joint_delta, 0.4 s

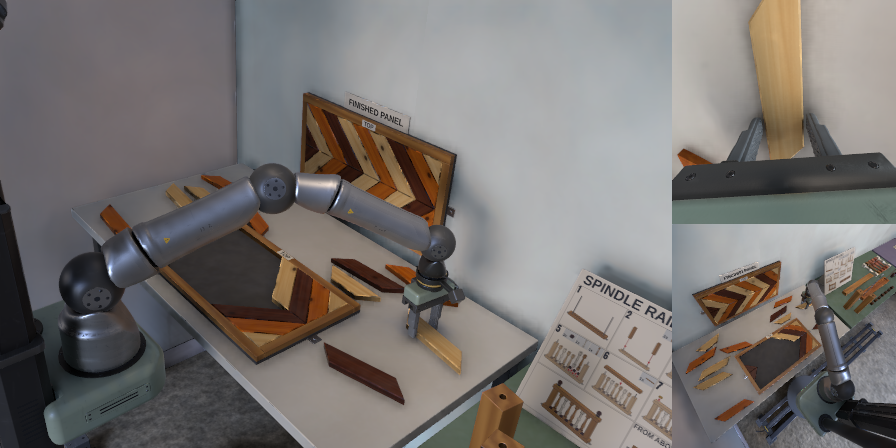R joints 17 62 -30 58 29 67 55, 632 -343 9, 0 0 -100, -99 16 0, 52. Torso joints 452. Base. Camera -319 -988 888, 62 62 -49, 73 -68 6

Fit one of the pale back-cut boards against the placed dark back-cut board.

R500500500500500500500455 B500500500
